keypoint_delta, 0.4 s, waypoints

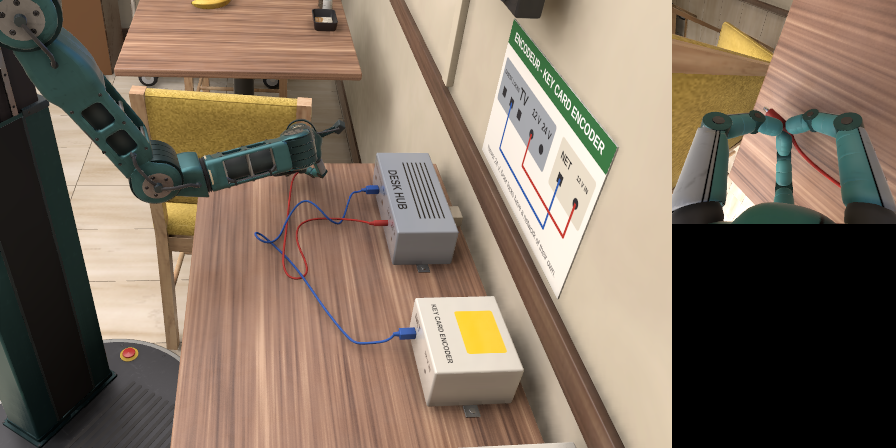R -23 823 1224, 2 86 51, -1 51 -86, 6, tips 0 -11 134, 10 6 137, -10 6 137. Base. Camera 855, 4 62 78, 100 -7 0

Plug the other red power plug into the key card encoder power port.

R505446450522498499519492511t500509495i483490486m516491487 B500500500
